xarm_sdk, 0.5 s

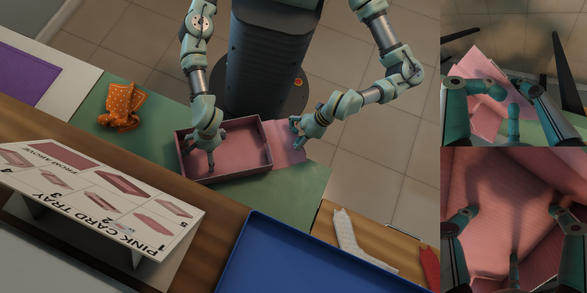R 659 -90 16, -1 -1 -100, -88 -47 1, 129, tips 0 -73 146, 63 36 147, -63 36 147. L 521 192 -12, 19 -36 -91, -34 85 -40, 9, tips 0 0 146, 16 -10 109, -16 -9 108. Base. Camera 1122 55 1191, -38 -8 -92, -28 96 3
right.set_servo_cartesian([659.4, -89.5, 16.2, 179.4, -0.1, -62.0])
right.set_gripper_position(772)
right.move_thumb(0.0, -72.8, 146.1)
right.move_index(62.7, 36.4, 147.2)
right.move_middle(-62.6, 36.1, 146.9)
left.set_servo_cartesian([521.1, 192.2, -12.4, -156.2, 2.6, -157.4])
left.set_gripper_position(56)
left.move_thumb(0.0, 0.2, 146.3)
left.move_index(16.3, -9.8, 108.7)
left.move_middle(-16.2, -9.2, 108.0)
base.move(0.0, 0.0, 0.0)

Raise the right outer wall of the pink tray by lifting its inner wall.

right.set_servo_cartesian([658.5, -89.9, 1.7, 179.8, -0.1, -61.9])
right.set_gripper_position(685)
right.move_thumb(0.0, -70.2, 147.5)
right.move_index(56.7, 32.4, 148.1)
right.move_middle(-62.6, 36.2, 147.9)
left.set_servo_cartesian([524.1, 189.2, 25.4, -156.2, 2.7, -157.3])
left.set_gripper_position(59)
left.move_thumb(0.0, -0.4, 146.2)
left.move_index(16.4, -9.8, 109.5)
left.move_middle(-16.0, -9.2, 108.1)
base.move(-0.1, 0.0, 0.0)
